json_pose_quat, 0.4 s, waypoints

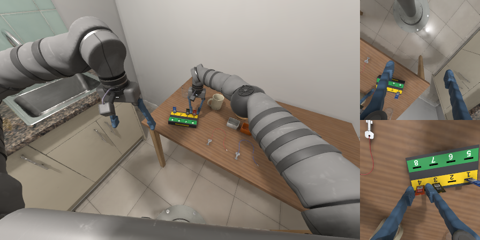R 685 -49 875, -7 0 -100, 13 99 -1, 28. L 368 193 1092, 0 0 -100, 0 100 0, 124. Camera 99 6 1425, 67 5 -74, 7 -100 0
{"right": {"position": [0.685, -0.049, 0.875], "rotation": [0.033, -0.066, -0.997, 0.003], "gripper": 0.028}, "left": {"position": [0.368, 0.193, 1.092], "rotation": [0.000, 0.001, -1.000, 0.001], "gripper": 0.124}}

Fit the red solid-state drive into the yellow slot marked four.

{"right": {"position": [0.683, -0.049, 0.933], "rotation": [0.033, -0.061, -0.998, 0.003]}}
